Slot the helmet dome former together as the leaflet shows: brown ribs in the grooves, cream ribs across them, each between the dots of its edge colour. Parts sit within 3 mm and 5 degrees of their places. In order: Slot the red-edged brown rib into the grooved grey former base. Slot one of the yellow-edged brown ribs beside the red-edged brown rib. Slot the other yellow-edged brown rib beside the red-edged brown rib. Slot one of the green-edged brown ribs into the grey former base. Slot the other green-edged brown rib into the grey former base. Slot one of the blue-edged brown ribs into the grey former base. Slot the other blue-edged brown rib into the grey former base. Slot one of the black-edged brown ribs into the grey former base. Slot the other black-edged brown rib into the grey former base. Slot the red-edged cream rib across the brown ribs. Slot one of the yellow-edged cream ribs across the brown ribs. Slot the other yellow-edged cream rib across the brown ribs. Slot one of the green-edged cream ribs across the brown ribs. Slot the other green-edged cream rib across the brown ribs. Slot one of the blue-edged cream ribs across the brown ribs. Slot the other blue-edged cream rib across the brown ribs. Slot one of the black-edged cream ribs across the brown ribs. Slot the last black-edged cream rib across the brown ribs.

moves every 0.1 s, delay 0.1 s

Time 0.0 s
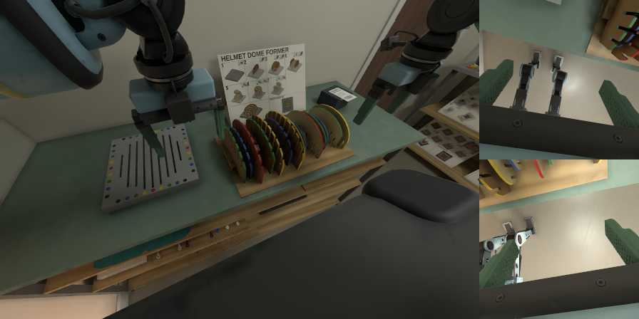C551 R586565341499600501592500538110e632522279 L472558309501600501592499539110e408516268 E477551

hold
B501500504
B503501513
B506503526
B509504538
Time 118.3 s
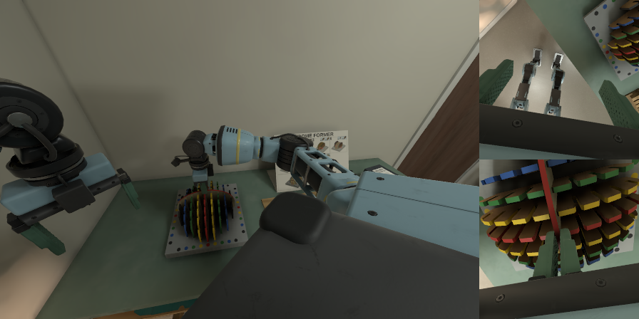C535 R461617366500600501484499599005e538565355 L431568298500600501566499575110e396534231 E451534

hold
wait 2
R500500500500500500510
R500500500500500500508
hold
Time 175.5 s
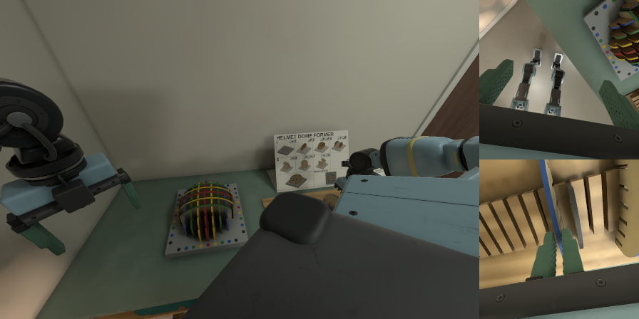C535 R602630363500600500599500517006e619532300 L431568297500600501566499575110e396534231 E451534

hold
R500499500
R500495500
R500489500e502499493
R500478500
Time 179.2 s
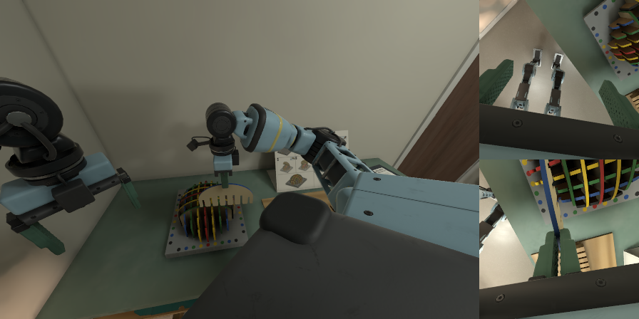C535 R479590346500600500488500599005e552558355 L431568297500600501566499575110e396534231 E451534

R458504494e463487503
R471511496e475495501
R482515497
R492515499500500500500
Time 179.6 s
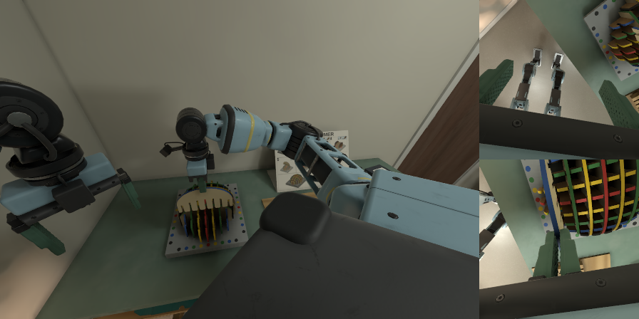C535 R465594343500600500485500599005e540556356 L431568297500600501566499575110e397534231 E451534

R498511500
R500505500
hold
R500500500
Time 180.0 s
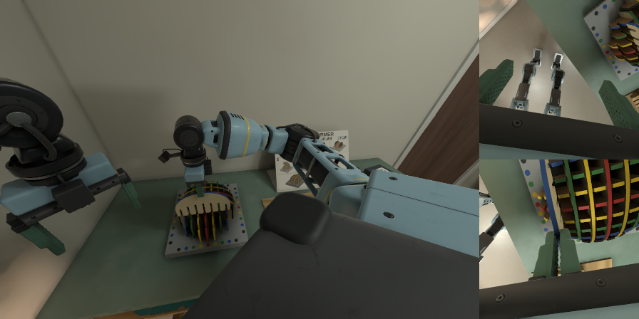C535 R465596343500600500485500599005e540557356 L431568297500600501566499575110e396534231 E451534

hold
R500501500
R500503500
R500506501
R500508501
R500509501
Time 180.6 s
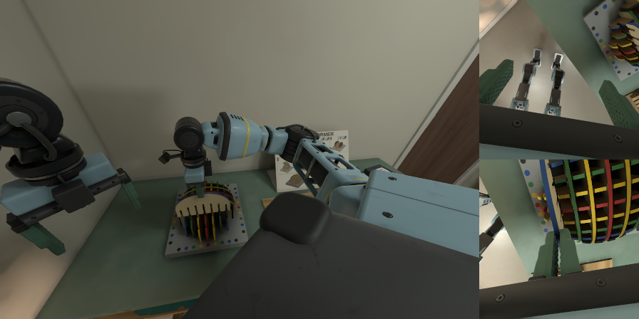C535 R465599344500600500485500599005e540558356 L431568297500600501566499575110e396534231 E451534

R500513500
R501518500
R501523500
R500526500
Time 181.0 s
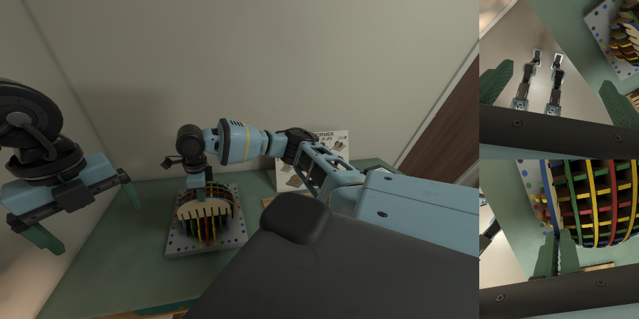C535 R465606344500600500485500599005e541561355 L431568297500600501566499575110e396534231 E451534

R500528499
R500527499
R500521500
R500514500
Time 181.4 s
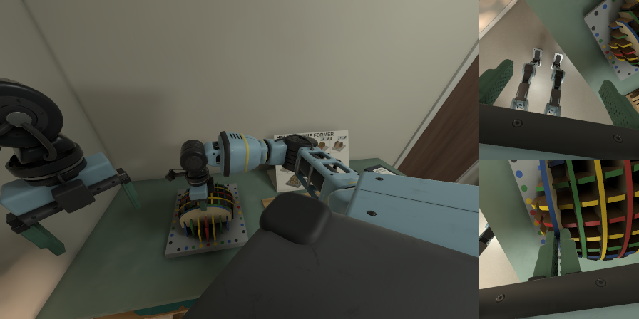C535 R465617344500600500485500599005e542566354 L431568297500600501566499575110e396534231 E451534

R500508500
R500505500
R500503500
R500503500
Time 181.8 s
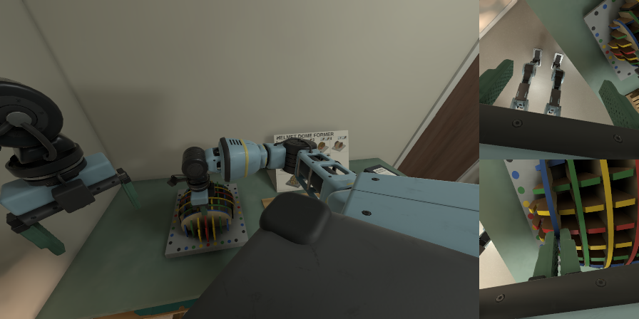C535 R465620344500600500485500599005e542567354 L431568297500600501566499575110e396534231 E451534

hold
hold
hold
R500499500500500500510
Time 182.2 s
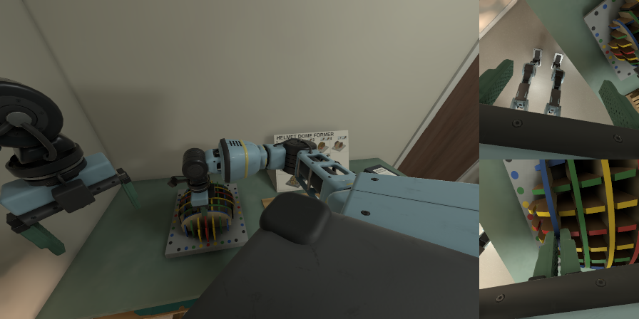C535 R465620344500600500485500599005e542567354 L431568297500600501566499575110e396534231 E451534

R500500500500500500508
R500500500
hold
R500497500500500500503
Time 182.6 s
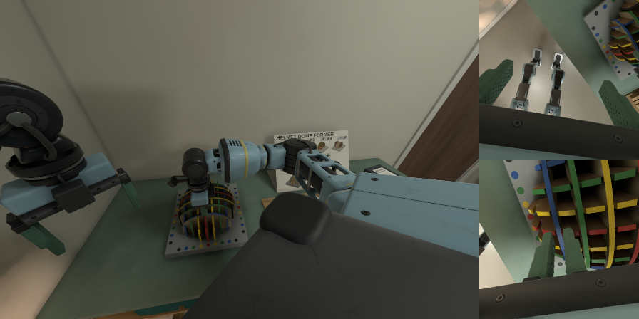C535 R465620344500600500485500599013e542567354 L431568297500600501566499575110e396534231 E451534

R500493500e501493501
R503486500
R507480501
R514480502
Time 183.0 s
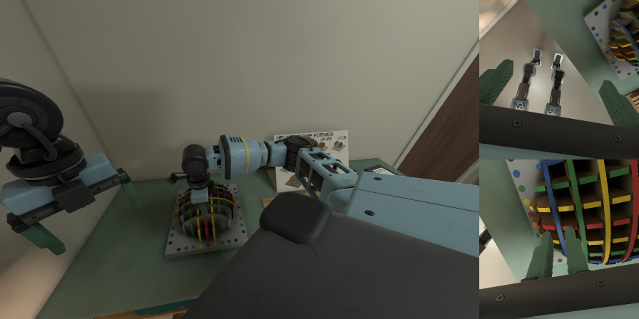C535 R466615344500600500485500599016e543564355 L431569298500600501566499575110e396534231 E451534

R523485504
R535492505500502500500
R545499506500505500500
R551503507500509500500
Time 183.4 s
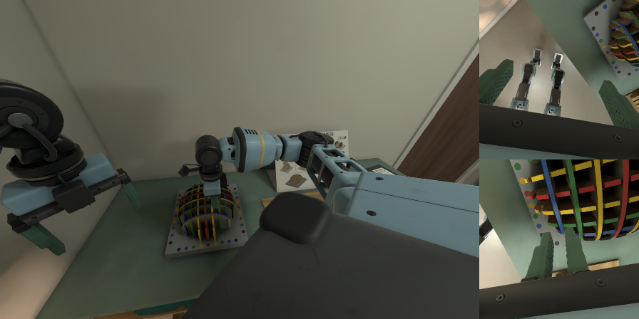C535 R480611346499600501488499599016e557561354 L431568298500600501566499575110e396534231 E451534

R553504507499513500500
R554504507499515500500
R554504508500517500500
R554504508500518499500
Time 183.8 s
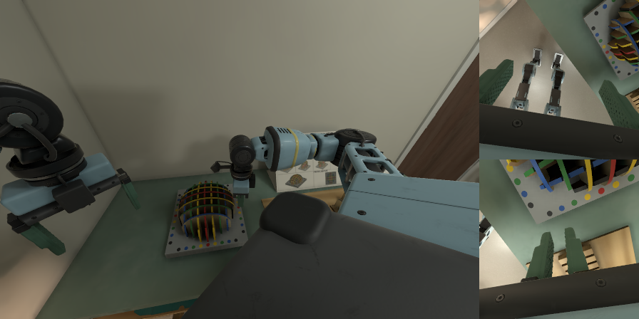C535 R506613350499600501513499599016e581556347 L431568298500600501566499575110e396534231 E451534

R555503508500518499500
R555504508500518500500
R554504507500518500500
R554504507500518500500e536480463
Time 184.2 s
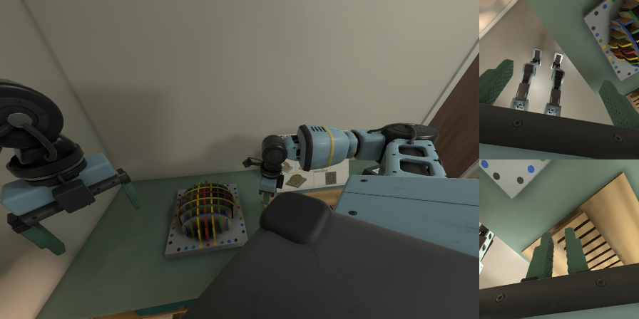C535 R526615353499600501536499593016e600545333 L431568298500600501566499575110e396534231 E451534

R554503508500518500500
R554504508499518500500
R555503508500518500500
R555504508500518500500e519485465
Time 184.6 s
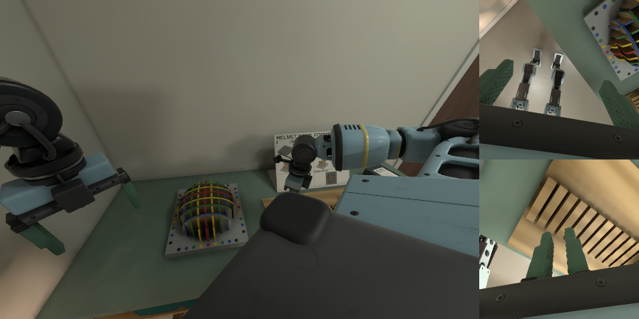C535 R550616356499600500560500580016e613537316 L431568297500600501566499575110e396534231 E451534

R554504508500518499500e516489468
R554504508500518499500e513491471
R554504508500518500500
R555504508500518500500
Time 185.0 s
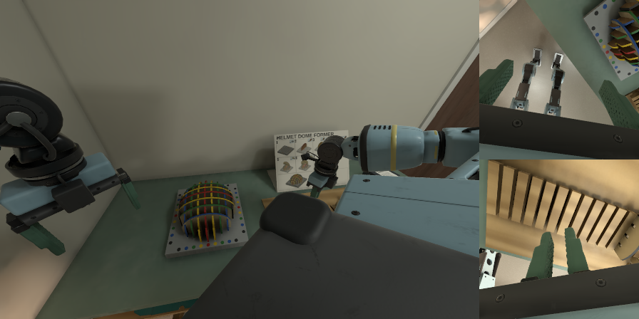C535 R577618360499600500581500559016e618533303 L431568297500600501566499575110e396534231 E451534

R555504507500518499500
R554504508500518499500e506499484
R555504508500518500500e505502487
R555504508500517500500e504503490
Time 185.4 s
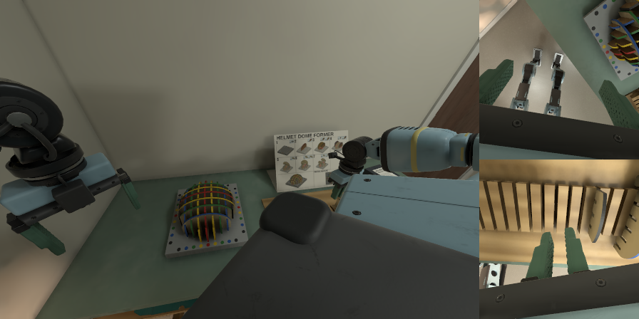C535 R597620363499600500592500538016e621532296 L431568298500600501566499575110e396534231 E451534

R555504508500516499500e502504494
R551504507500513499500e502506497
R546504506500509499500
R538504506501505500500
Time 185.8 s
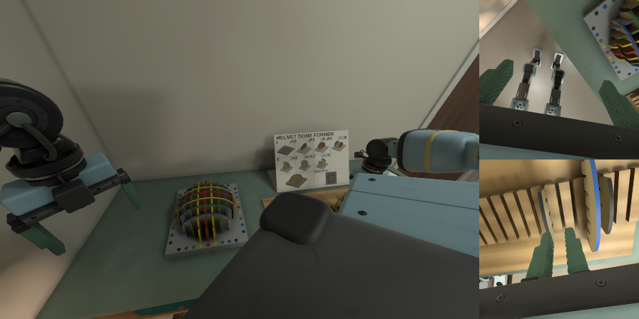C535 R621622366500600500598500518016e622534295 L431568297500600501566499575110e396534231 E451534

R530507505
R519509503500501499500
R509508502
R503506501
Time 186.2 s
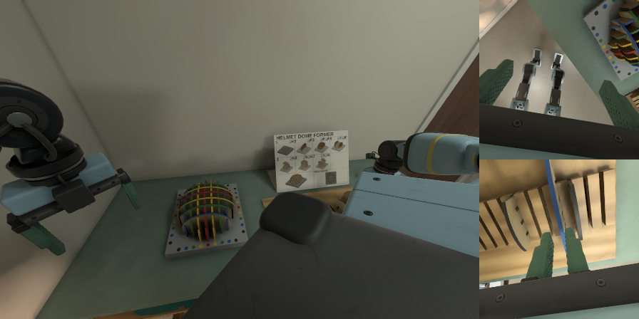C535 R628625367500600500599500517016e622537297 L431568297500600501566499575110e396534231 E451534

hold
hold
hold
R500502499
R500505499
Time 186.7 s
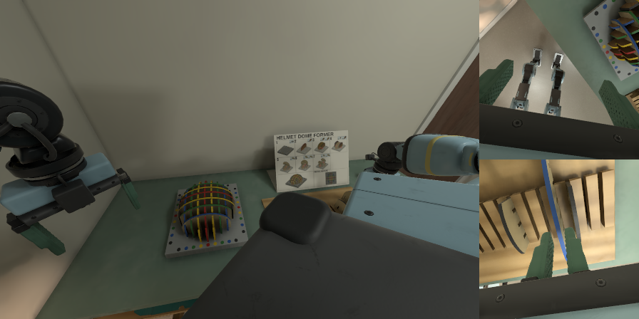C535 R628626367500600500599500517016e622538297 L431568297500600501566499575110e396534231 E451534

R500509500
R500510500
R500509500
R500506500
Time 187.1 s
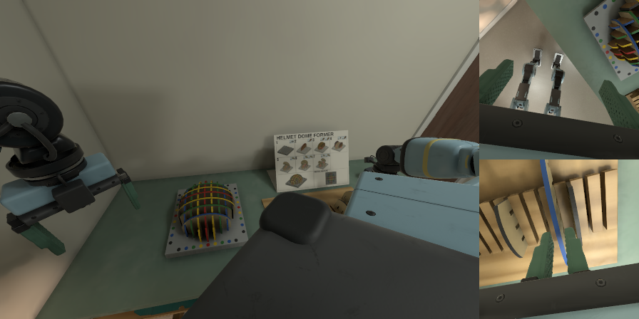C535 R628630367500600500599500517016e621539298 L431568297500600501566499575110e396534231 E451534

hold
hold
R500500500500500500484
hold
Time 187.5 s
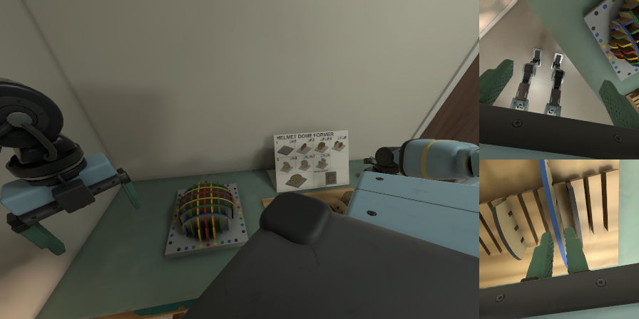C535 R628630367500600500599500517008e621539298 L431568297500600501566499575110e396534231 E451534

hold
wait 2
R499496500
R499489500
R500479500
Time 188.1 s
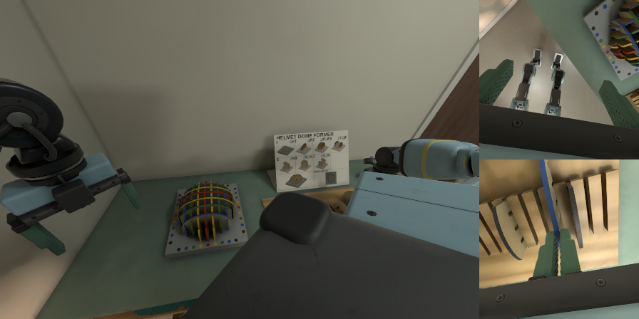C535 R628629367501600500599499517005e621538298 L431568297500600501566499575110e396534231 E451534

R500469500
R500458500
R500451500
R500449500
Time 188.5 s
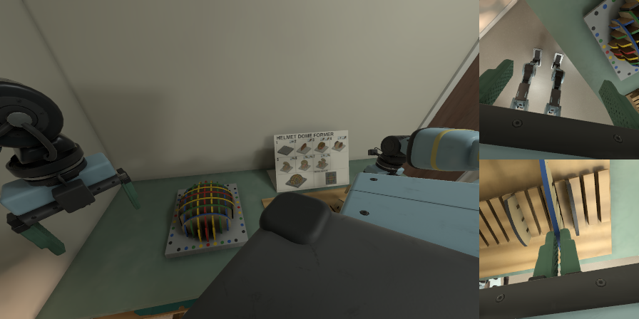C535 R628614367501600500599499517005e621532293 L431568297500600501566499575110e396534231 E451534

R499452501
R495459500e499489493
R489467499
R481477498500499501500
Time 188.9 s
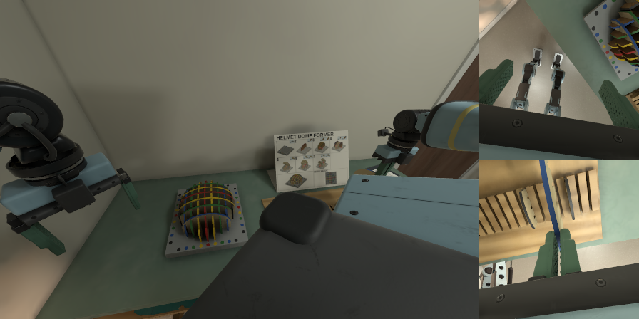C535 R627595367501600500599499517005e621526290 L431568297500600501566499575110e396534231 E451534

R473486496500498501500
R463494495500496500500
R455498494500493500500
R449500493500490500500
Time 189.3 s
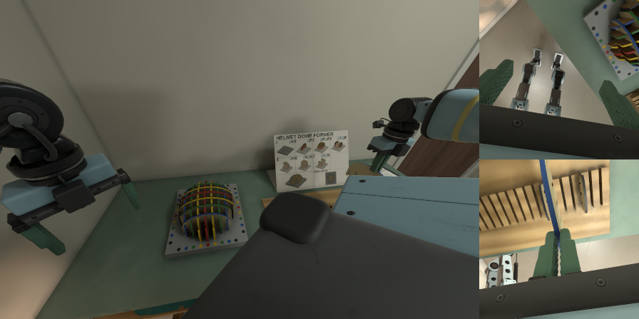C535 R613589365501600500598499522005e620522289 L431568298500600501566499575110e396534231 E451534

R447500492500487501500
R446500492499484501500
R446500492499483501500
R445500492500484501500
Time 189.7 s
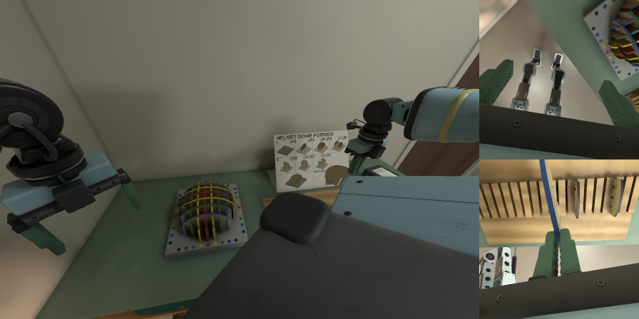C535 R588589361500600500590500544005e619521292 L431568298500600501566499575110e396534231 E451534

R446500492500484500500
R446500492500483500500e495507524
R446501492499483501500e493510528
R445500492500484501500e490511532
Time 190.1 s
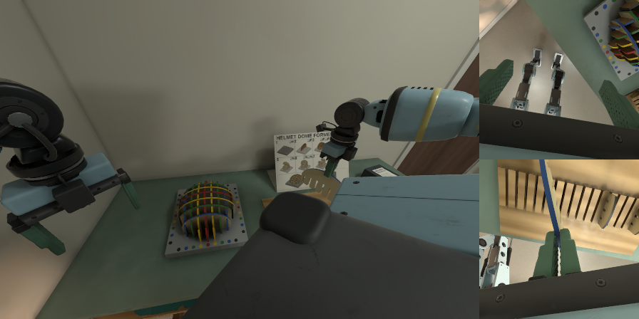C535 R564589358500600500576500565005e616523301 L431568297500600501566499575110e396534231 E451534

R446500492500484500500
R446500492500483500500
R446501492499483501500
R446500492500483501500
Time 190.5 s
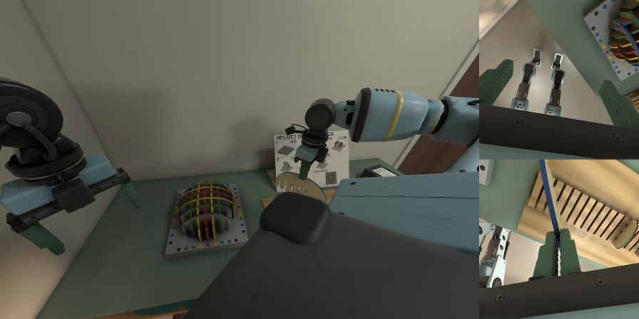C535 R544589355500600500561500579005e610529318 L431568297500600501566499575110e396534231 E451534

R446500493500483500500
R447500496500484500500
R449501501500485500500
R453501509500485500500
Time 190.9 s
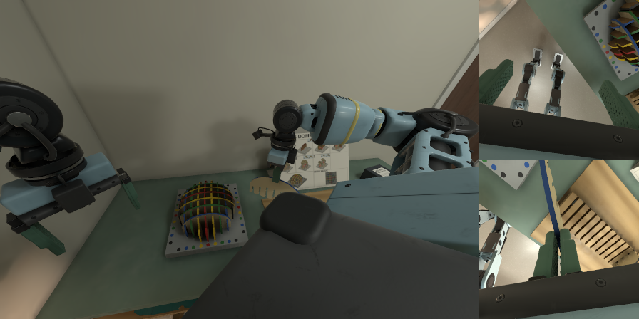C535 R521589353500600500540500592005e594547339 L431568297500600501566499575110e396534231 E451534

R455500516500485501500e448539531
R454500523500485501500e447530525
R453500527500484500500e448517521
R453501528501484500500e450504517
